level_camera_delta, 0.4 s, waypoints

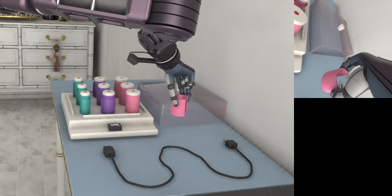R 109 301 967, 26 96 -14, 49 -1 87, 42, tips 13 11 104, 20 65 106, 5 65 105, -8 34 48, -18 34 43. Base. Camera 418, 2 30 95, 100 -7 0

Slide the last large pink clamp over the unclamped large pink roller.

R376462597500490500485t501519497i499489499m500491498r500500499l500500500 B500500500
